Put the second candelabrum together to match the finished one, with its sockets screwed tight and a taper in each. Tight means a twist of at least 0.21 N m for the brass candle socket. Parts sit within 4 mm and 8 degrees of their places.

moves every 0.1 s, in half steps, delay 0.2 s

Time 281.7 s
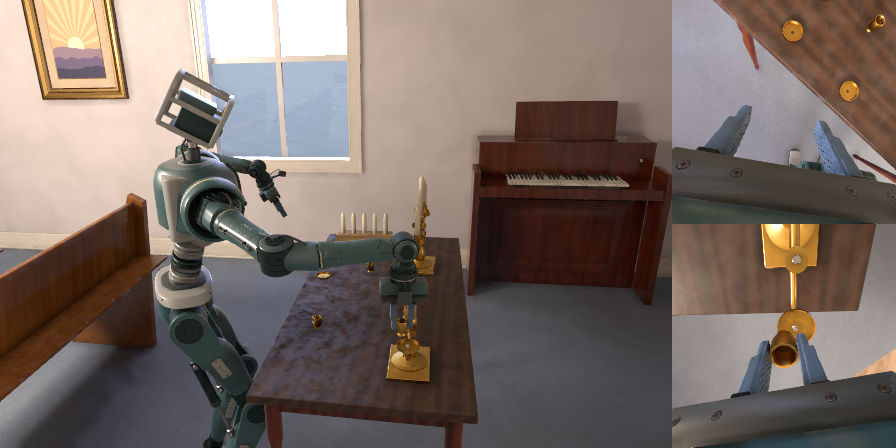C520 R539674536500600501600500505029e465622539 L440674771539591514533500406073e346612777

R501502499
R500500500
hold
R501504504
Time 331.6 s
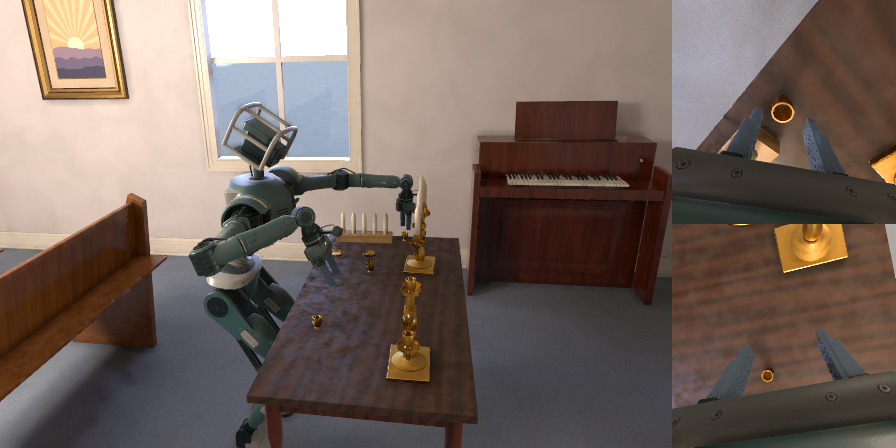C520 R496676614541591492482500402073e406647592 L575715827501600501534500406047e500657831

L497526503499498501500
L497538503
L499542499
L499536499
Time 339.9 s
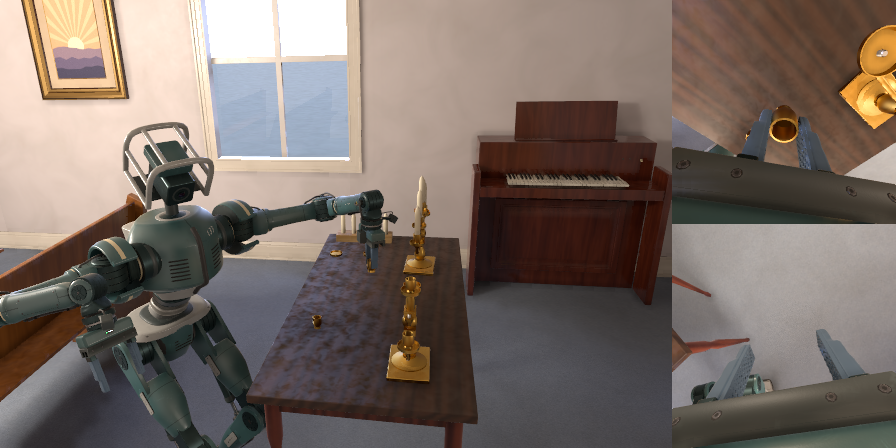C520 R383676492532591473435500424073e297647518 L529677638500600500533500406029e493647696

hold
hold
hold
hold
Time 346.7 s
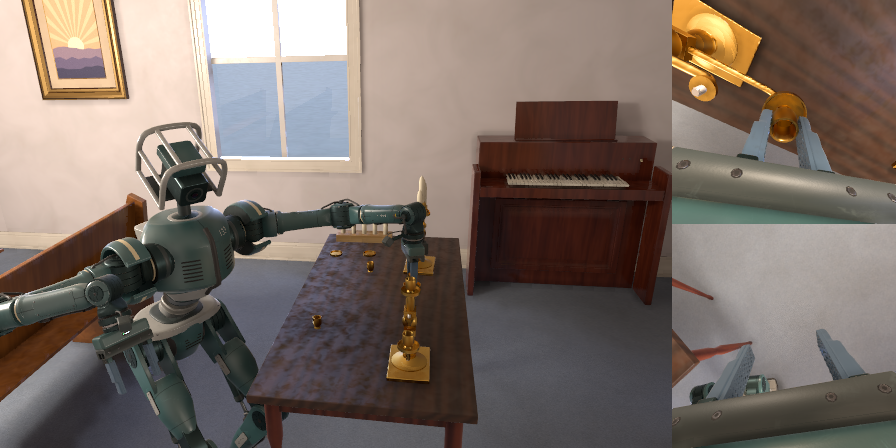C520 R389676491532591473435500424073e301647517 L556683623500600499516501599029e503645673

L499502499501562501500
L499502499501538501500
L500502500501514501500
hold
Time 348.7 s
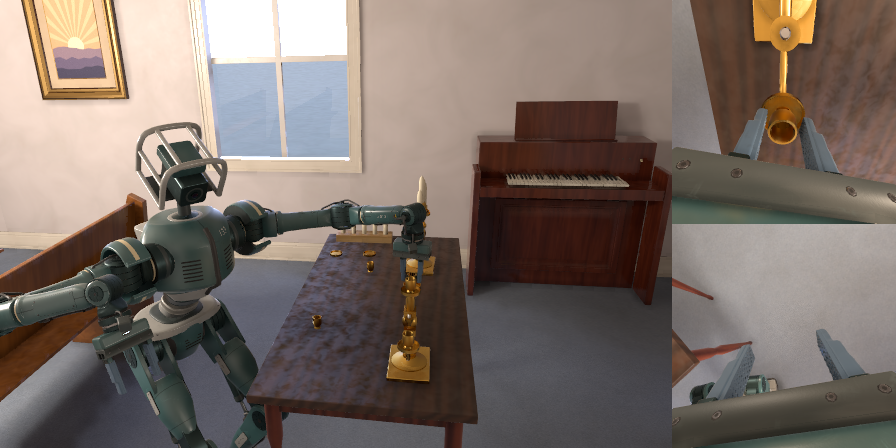C520 R389676491532591473435500424073e301647517 L555683623500600500401500515039e503646673

L500500500499390499500
L501500501500392500500
L500500500500392500500
L500500500500390500500
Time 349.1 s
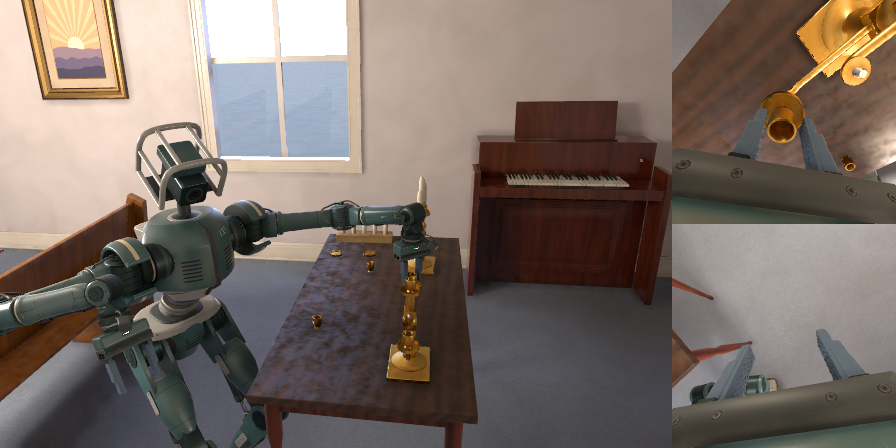C520 R389676491532591473435500424073e301647517 L555683623500600500429500430039e503647673

L500500500500390500500e501492499
L500500500500392500500
L500500500501392499500
L500500500500390500500
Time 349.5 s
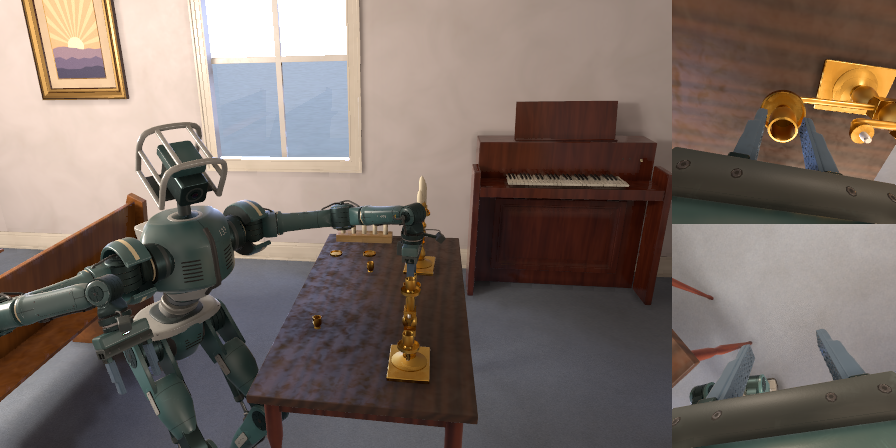C520 R389676491532591473435500424073e301647517 L555683623500600500494500400039e503646673

L500500500500390500500
L499500501500390500500
L500500500500396500500
L500500500500414500500
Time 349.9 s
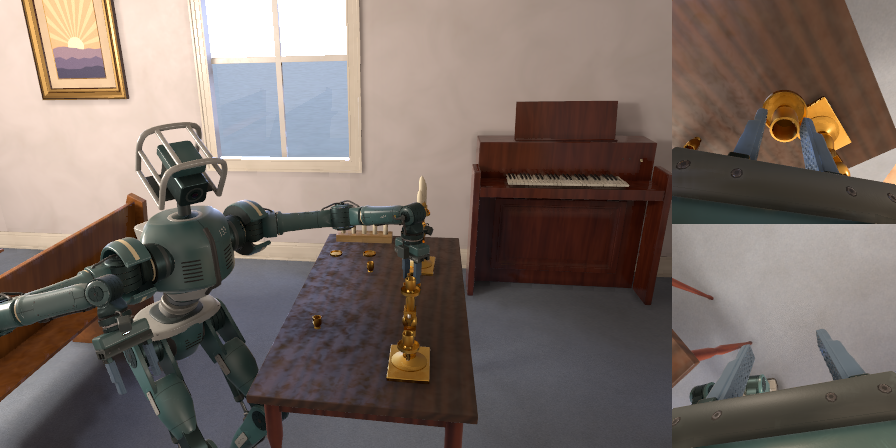C520 R389676491532591473435500424073e301647517 L555683623500600500570500428039e503647673

L500500500500434500500
L500500500500442500500
L500500500500448500500
L500500500500468500500
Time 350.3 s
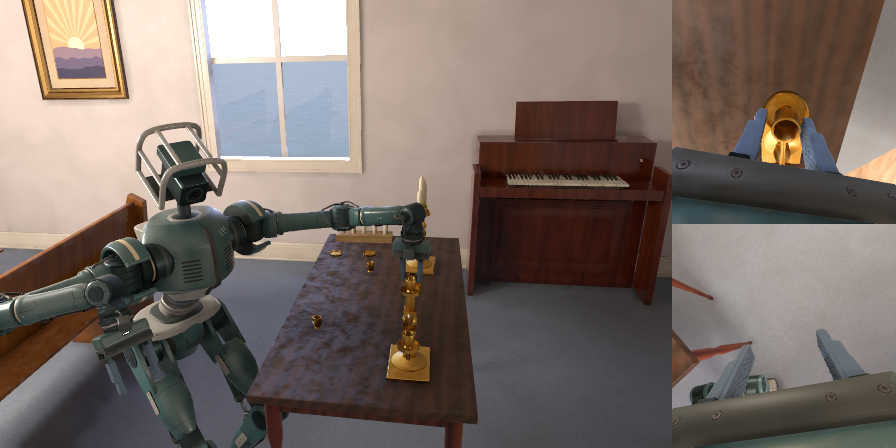C520 R389676491532591473435500424073e301647517 L555683623500600500598500481039e503647673

hold
hold
L500500500500500500461
hold
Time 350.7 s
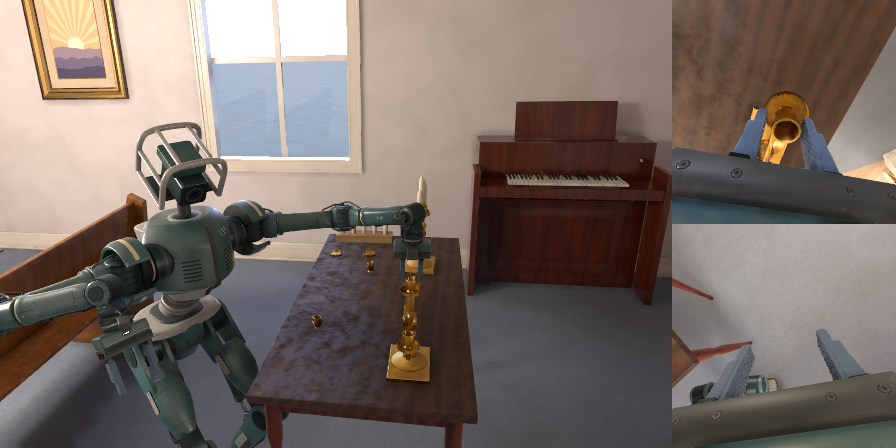C520 R389676491532591473435500424073e301647517 L555683623500600500600500491039e503647673

hold
L497500500501502501500
hold
hold
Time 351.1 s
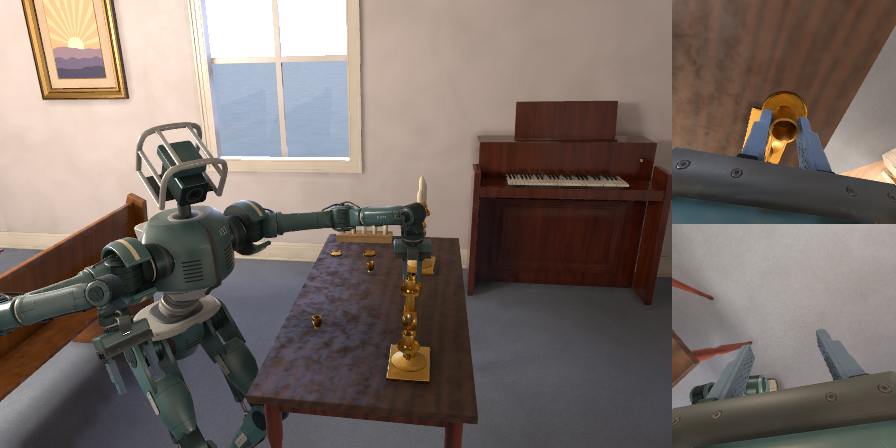C520 R389676491532591473435500424073e301647517 L556683623500600500600500491029e503647673

L497500500501504501500
L497500500501528501500
L497500500501556501500
L497500500501582501500
L497500500501602501500
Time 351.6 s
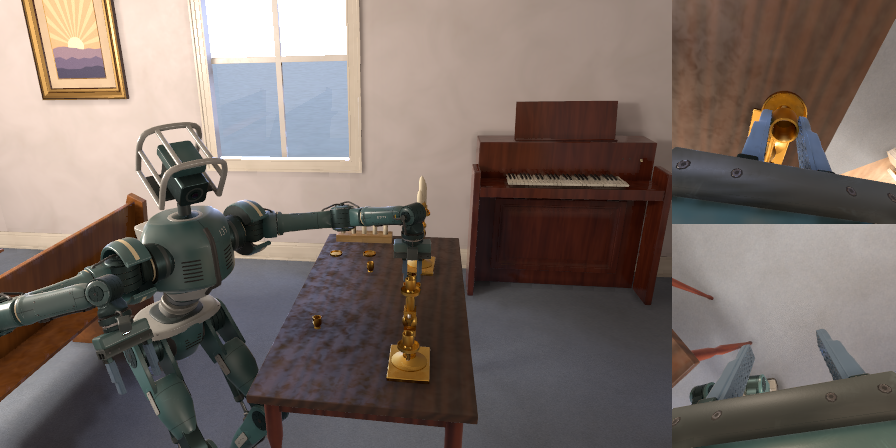C520 R389676491532591473435500424073e301647517 L556683623500600500597499476029e503647673

L497500500501610501500
L497500500501610501500
L497500500501610501500
L497500500501612501500
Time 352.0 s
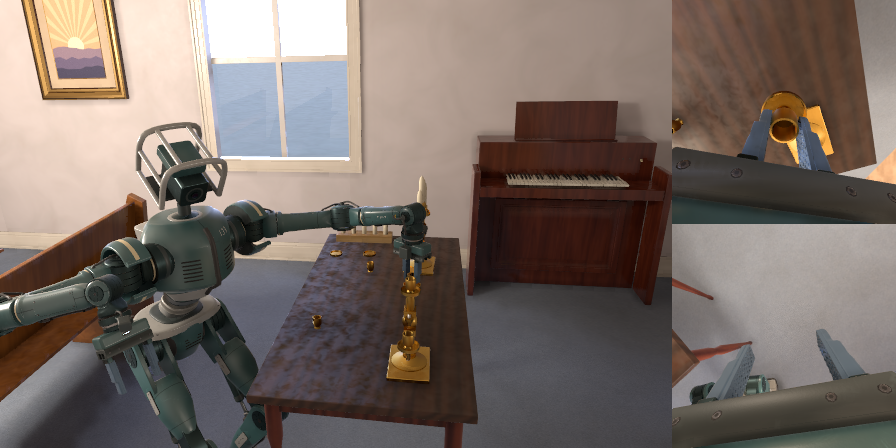C520 R389676491532591473435500424073e301647517 L555683623500600500555499417029e503647673

L497500500501612501500
L497500500501612501500
L499500499501612501500
L499500499501612501500
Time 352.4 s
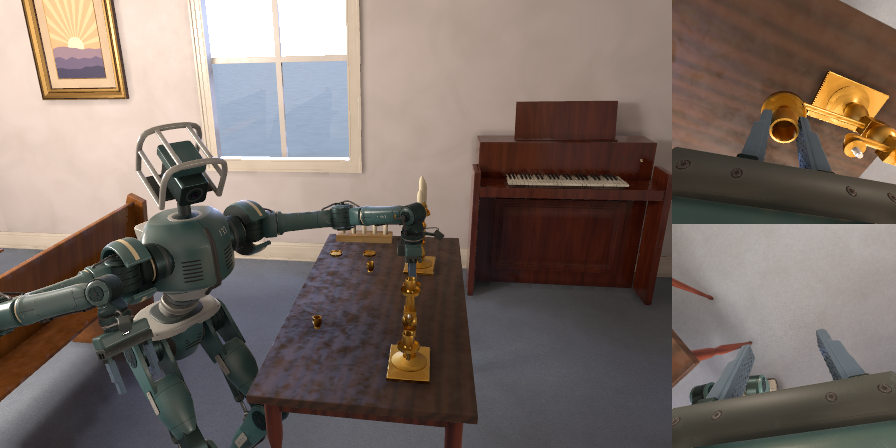C520 R389676491532591473435500424073e301647517 L555683623500600499476499403029e503647673

L497500497500610500500
L497500497500610500500
L497500497501612501500
L497500497500612500500
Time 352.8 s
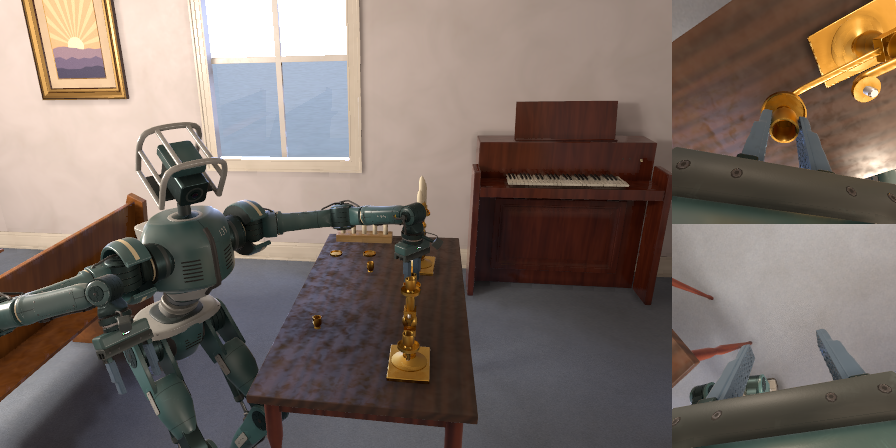C520 R389676491532591473435500424073e301647517 L555683623500600499412500452029e503646673

L497500497500610500500
L497500497500610500500
L496500499500612500500
L496500499500612500500
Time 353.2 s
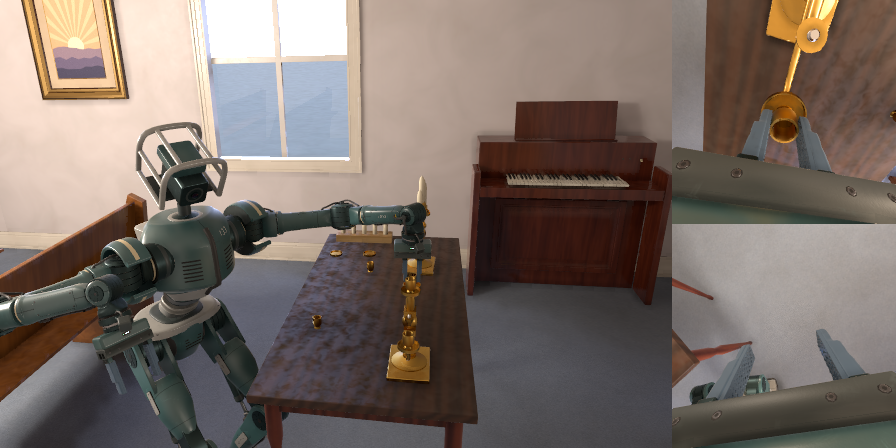C520 R389676491532591473435500424073e301647517 L556683623500600500405500533029e503646673

L496500499500610500500
L496500499500610500500
L496500499500612500500
L496500499500608500500
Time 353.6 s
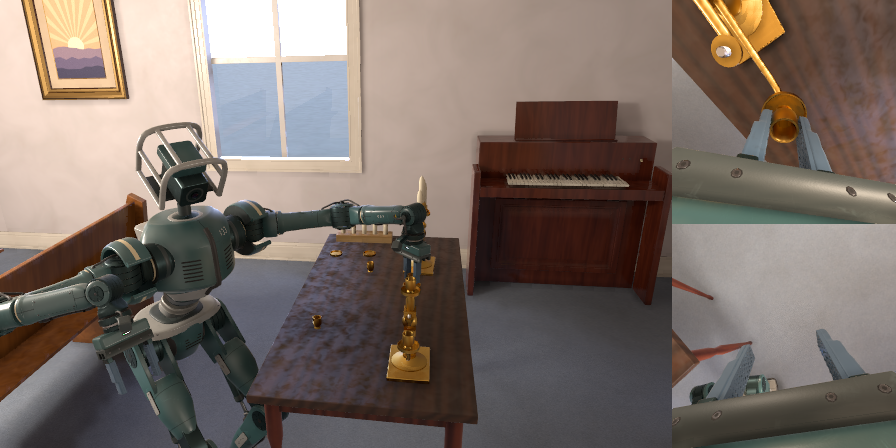C520 R389676491532591473435500424073e301647517 L556683623500600500460500592029e503646673

L496500499500590500500
L496500499500570500500
L496500499500560500500
L496500499500554500500
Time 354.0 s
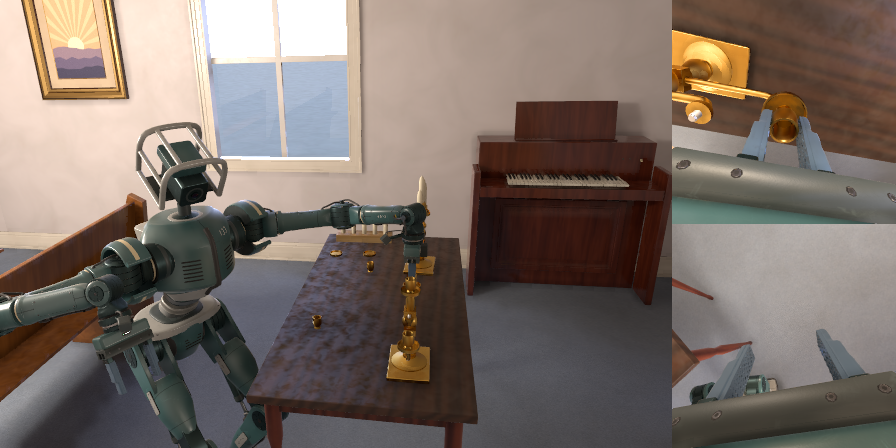C520 R389676491532591473435500424073e301647517 L556683623500600500536500593029e503645673

L496500499500534500500
L496500499500514500500
hold
hold
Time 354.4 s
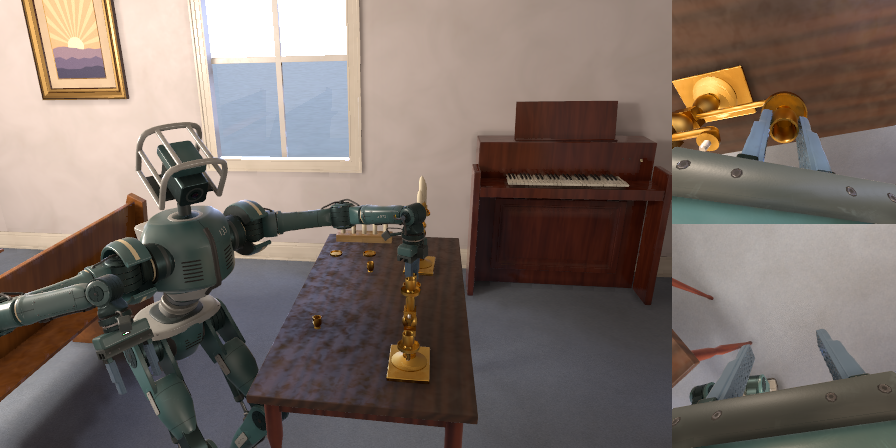C520 R389676491532591473435500424073e301647517 L556683623500600500559500581029e503645673

L500500500
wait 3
L499500499500500500510
L497500500
L497500500
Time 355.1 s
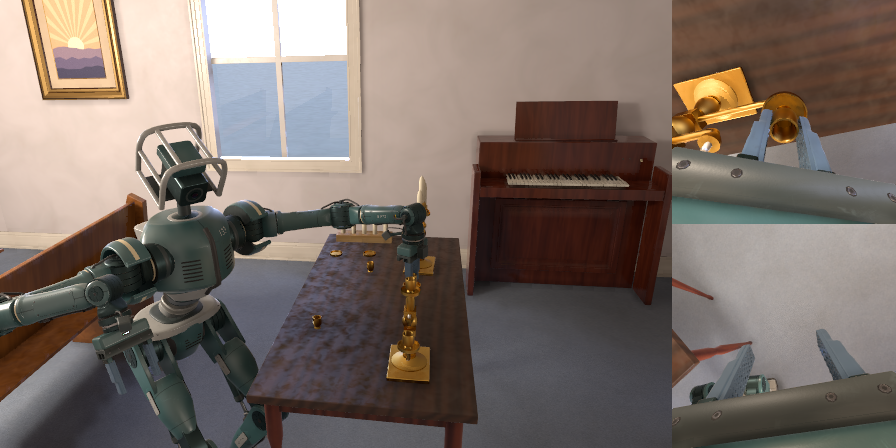C520 R389676491532591473435500424073e301647517 L556683623500600500559500581030e503645673

L499500501
L500500500500498500500
L500500500500478500500
L500500500500452500500
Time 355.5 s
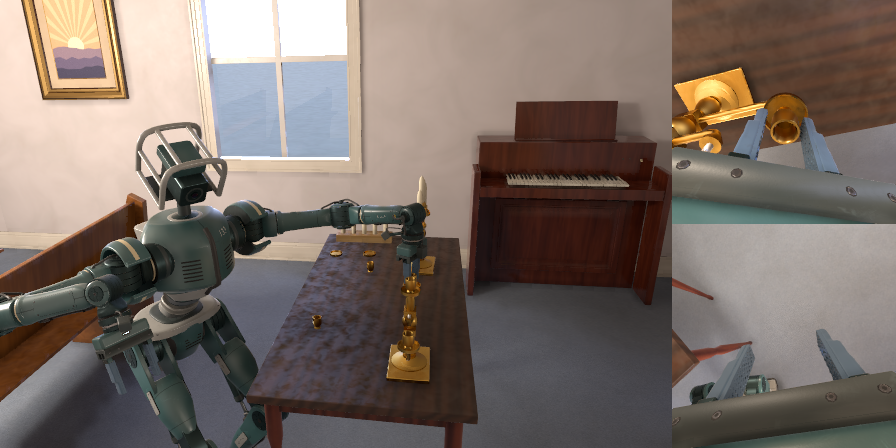C520 R389676491532591473435500424073e301647517 L555683623500600500559500581039e503645674

L500500500500424500500
L500500500500402500500
L500500500500394500500
L500500500500392500500
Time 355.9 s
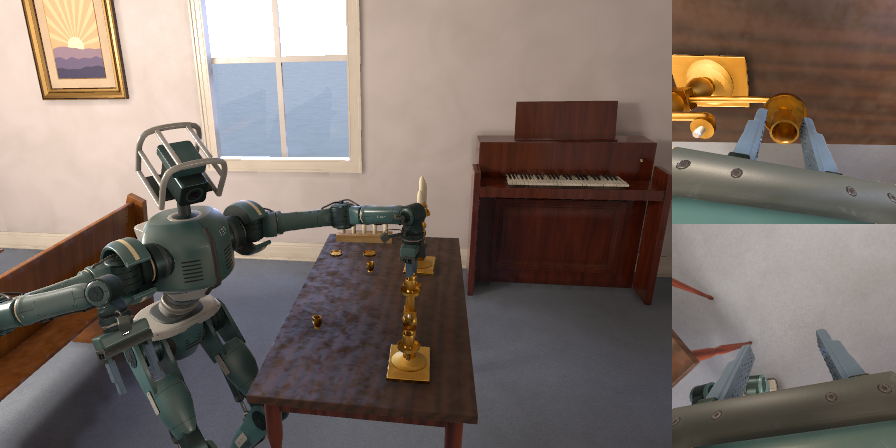C520 R389676491532591473435500424073e301647517 L555683623500600500519500598039e503646673

L500500500500390500500
L500500500500390500500
L500500500500390500500
L500500500500392500500
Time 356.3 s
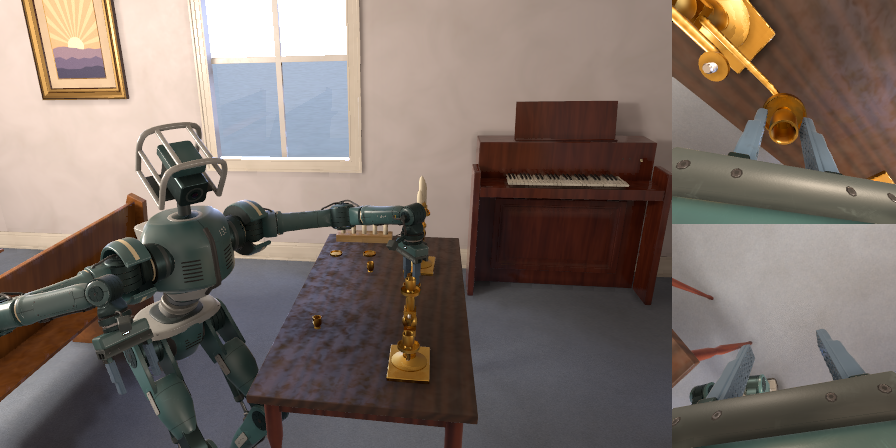C520 R389676491532591473435500424073e301647517 L555683623500600500441500580039e503646673

L500500500500392500500
L500500500500392500500
L500500500501390499500
L499500499501390499500
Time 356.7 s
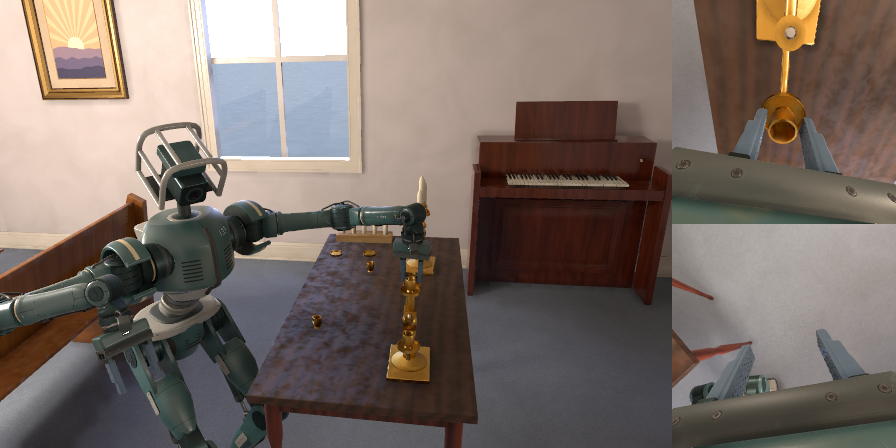C520 R389676491532591473435500424073e301647517 L555683623500600500401500511039e503647673

L499500499500390500500
L500500500500392500500
L501500501500392500500
L500500500500390500500
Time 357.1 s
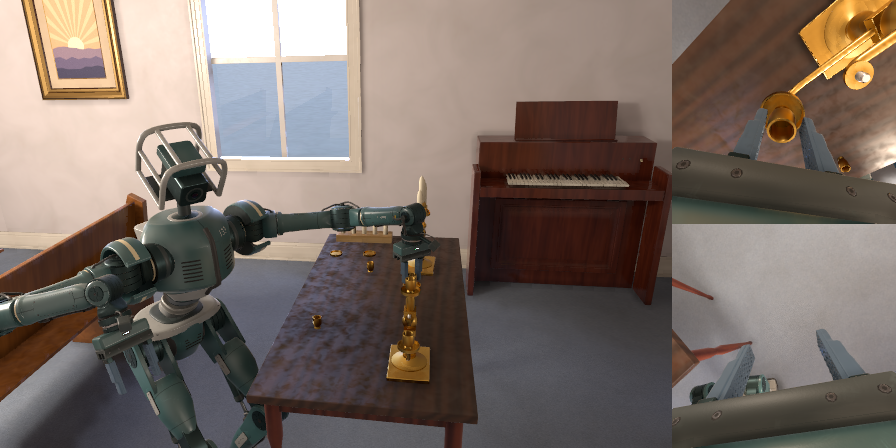C520 R389676491532591473435500424073e301647517 L555683623500600500432500426039e503648673

L500500500501390499500
L500500500501392499500
L499500499500392500500
L500500500500390500500
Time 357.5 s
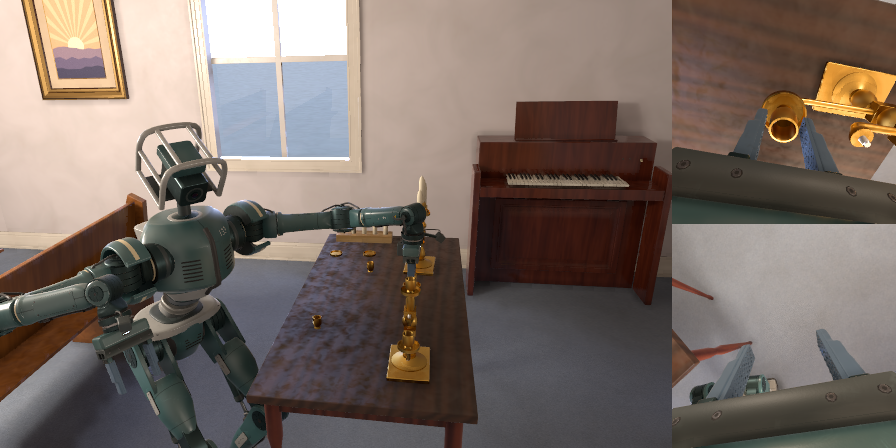C520 R389676491532591473435500424073e301647517 L555683623500600500499500400039e503648672

L500500500500390500500
L500500500500392500500e500498503
L500500500500410500500
L500500500501432499500
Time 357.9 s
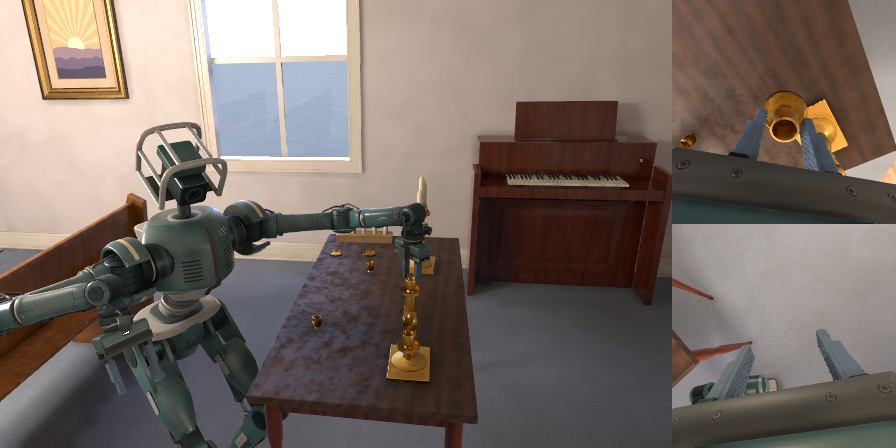C520 R389676491532591473435500424073e301647517 L555683623500600500580500439039e503649672

L500500500500442500500
L500500500500446500500
L500500500500464500500
L500500500500486500500
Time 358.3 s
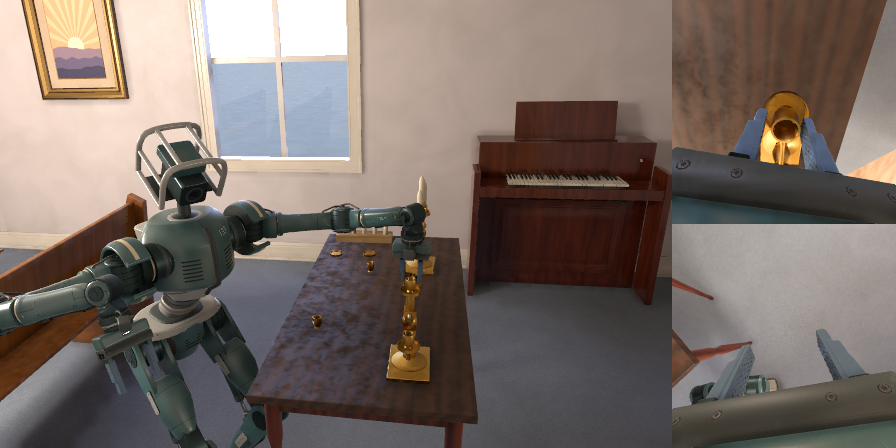C520 R389676491532591473435500424073e301647517 L555683623500600500599500483039e503649672

hold
L500502500
hold
hold
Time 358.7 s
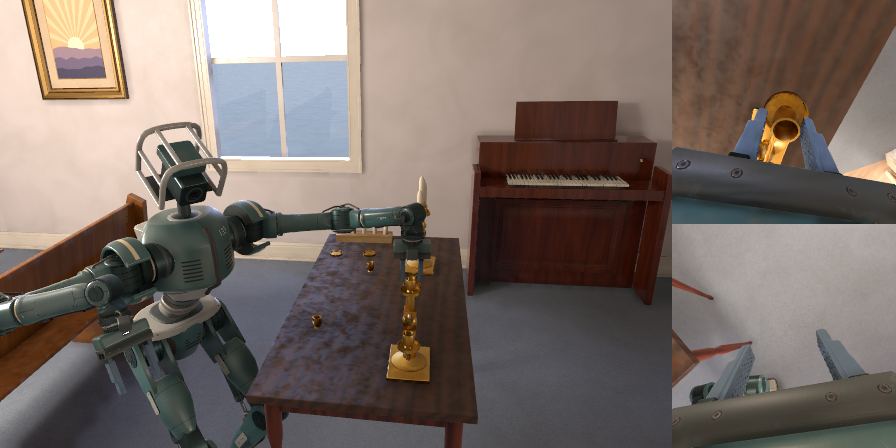C520 R389676491532591473435500424073e301647517 L555683623500600500599500489039e503649672

L500500500500500500461
hold
hold
hold
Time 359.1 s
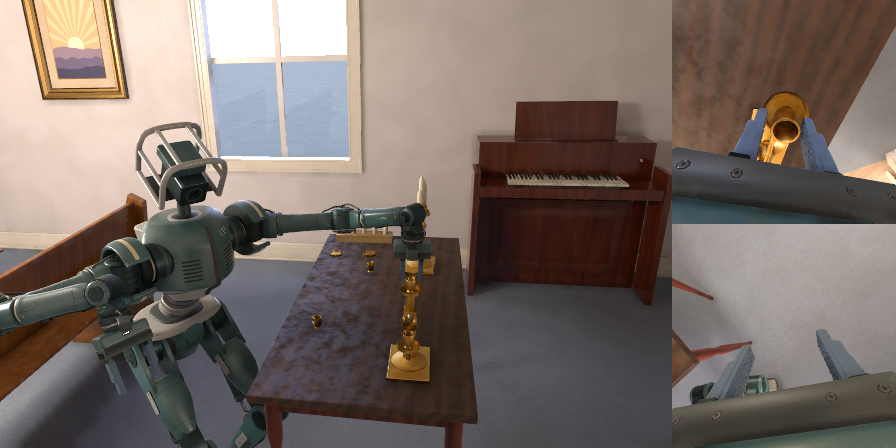C520 R389676491532591473435500424073e301647517 L556683623500600500599500489029e503649672

hold
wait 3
L497500500500512500500
L497500500500536500500
L497500500500562500500
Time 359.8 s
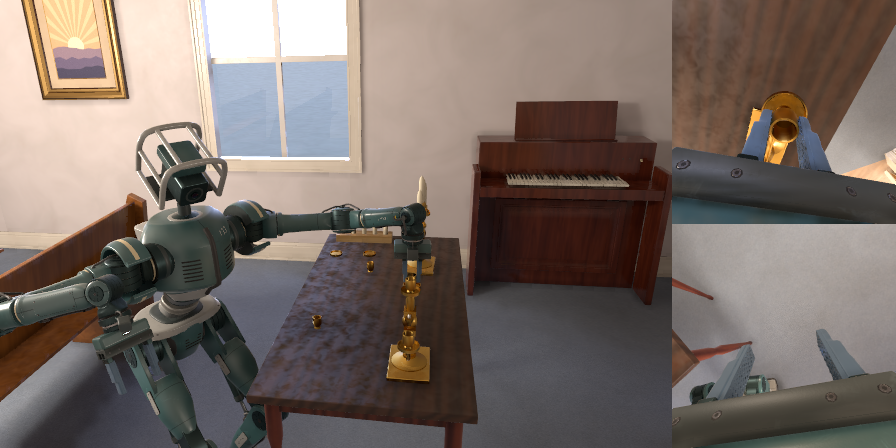C520 R389676491532591473435500424073e301647517 L555683623500600500598500482029e503649672

L497500500500588500500
L497500500501604501500
L497500500501610501500
L497500500501612501500
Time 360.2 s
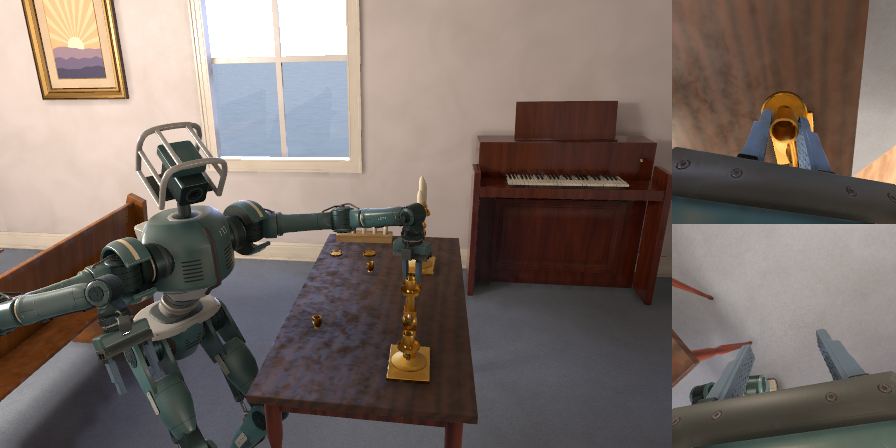C520 R389676491532591473435500424073e301647517 L555683623500600500573500432029e503649673

L497500500501612501500
L499500499501612501500
L499500499501610501500
L499500499501610501500
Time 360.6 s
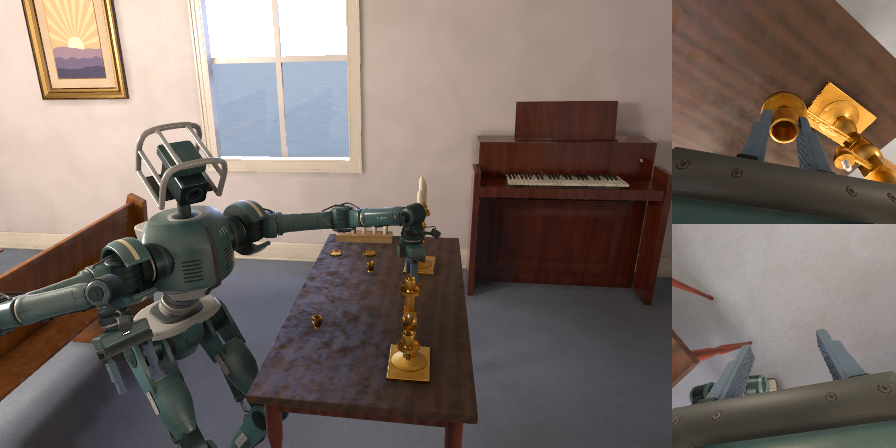C520 R389676491532591473435500424073e301647517 L555683623500600500488500401029e503648673

L499500499501612501500
L499500499501612501500
L499500499501610501500
L499500499501610501500
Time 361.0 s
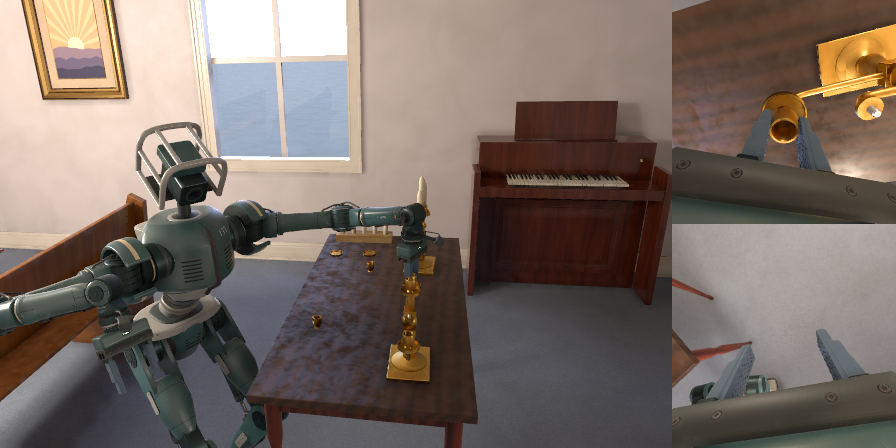C520 R389676491532591473435500424073e301647517 L555683623500600500425500434029e503648673

L497500497501612501500
L497500497501612501500
L497500497501612501500
L497500497500610500500
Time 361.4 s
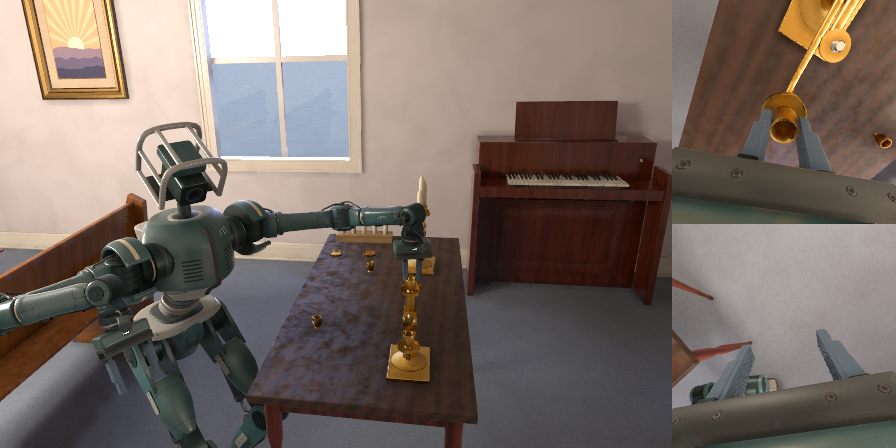C520 R389676491532591473435500424073e301647517 L556683623500600500401500510029e503647673

L497500497500610500500
L497500497501612501500
L497500497500612500500
L496500499500612500500
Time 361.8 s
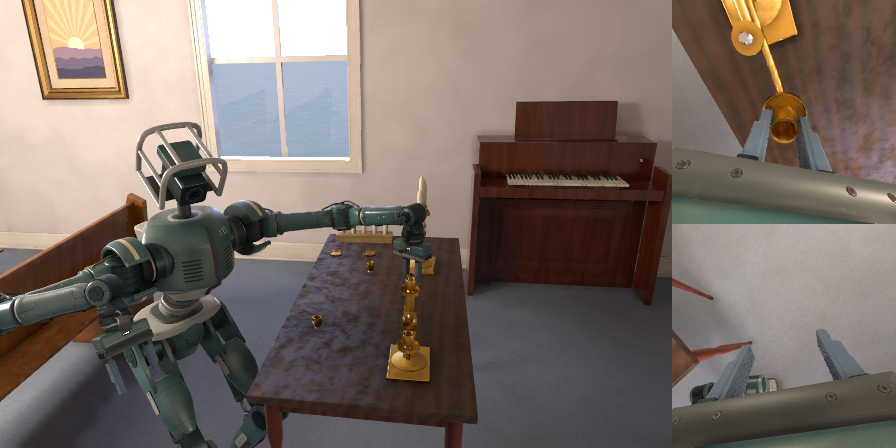C520 R389676491532591473435500424073e301647517 L556683623500600500440500580029e503647673

L496500499500612500500
L496500499500602500500
L496500499500580500500
L496500499500564500500
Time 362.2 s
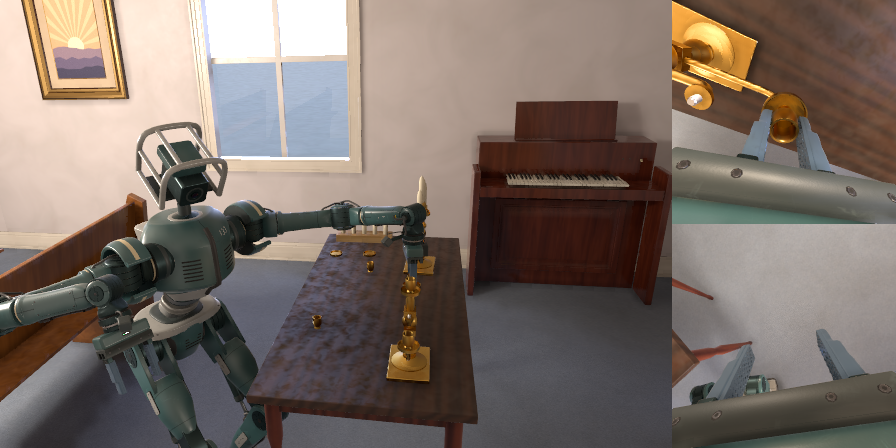C520 R389676491532591473435500424073e301647517 L556684623500600500517500599029e503646673

L496500499500558500500
L496500499500548500500
L496500499500526500500
hold
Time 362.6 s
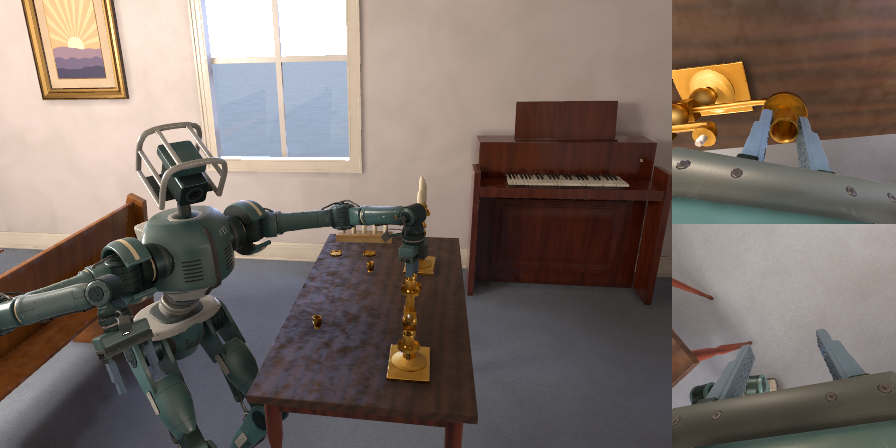C520 R389676491532591473435500424073e301647517 L556684623500600500556500583029e503646673

hold
L500500500500500500500
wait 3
L500500500500500500510
L497500500
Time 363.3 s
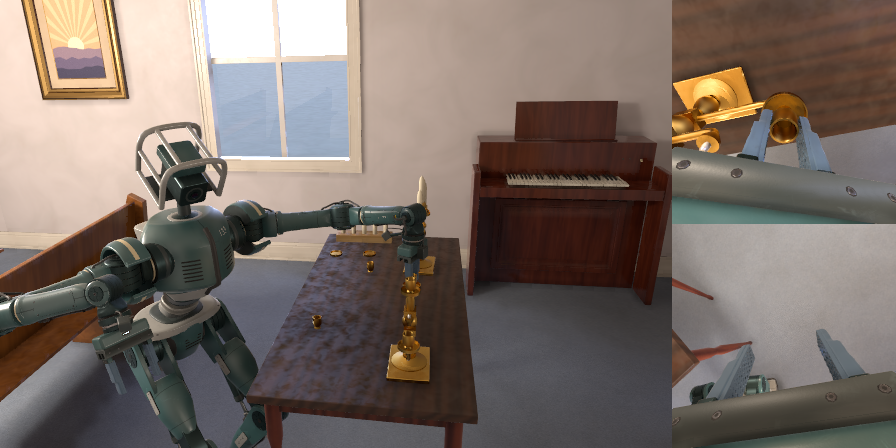C520 R389676491532591473435500424073e301647517 L556684623500600500558500581029e503646673

hold
hold
L500498500500494500500
L500500500500472500500
